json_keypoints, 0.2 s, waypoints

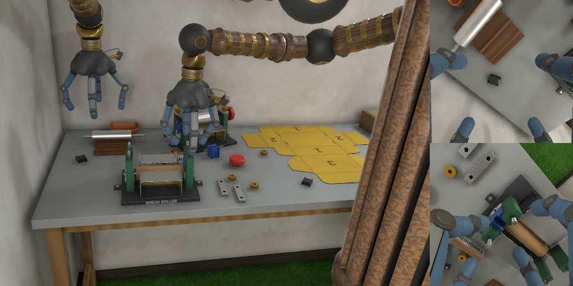R 445 339 154, 0 2 -100, 18 98 2, 56, tips 0 -38 179, 68 0 179, 0 37 179, -68 0 179. L 698 572 187, 1 -1 -100, -17 -99 1, 134, tips 0 77 179, 76 0 178, 1 -77 179, -76 0 179. Base. Camera -489 649 594, 84 -35 -41, -36 -93 6
{"right": {"points": [444.6, 336.7, 274.1, 437.8, 301.5, 153.5, 451.3, 375.8, 154.7], "thumb": [0.0, -37.7, 178.8], "index": [68.2, 0.0, 179.0], "middle": [0.2, 37.5, 178.9], "ring": [-68.2, 0.1, 179.2]}, "left": {"points": [697.0, 572.9, 307.2, 684.5, 496.4, 187.6, 710.8, 647.9, 186.8], "thumb": [0.0, 76.6, 179.0], "index": [75.9, -0.2, 178.5], "middle": [0.5, -76.7, 179.1], "ring": [-76.3, 0.3, 178.7]}, "base": [0.0, 0.0, 0.000]}

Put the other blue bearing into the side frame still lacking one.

{"right": {"points": [447.4, 330.8, 289.1, 441.2, 298.2, 168.7, 453.5, 366.2, 169.5], "thumb": [0.0, -33.7, 178.8], "index": [61.9, 0.0, 179.0], "middle": [0.2, 33.4, 178.9], "ring": [-61.4, 0.1, 179.2]}, "left": {"points": [697.2, 573.8, 307.2, 685.0, 497.1, 187.8, 711.0, 648.4, 186.6], "thumb": [0.0, 76.4, 179.0], "index": [75.6, -0.2, 178.7], "middle": [0.5, -76.4, 179.2], "ring": [-76.7, 0.3, 178.7]}, "base": [0.3, -0.5, 0.000]}
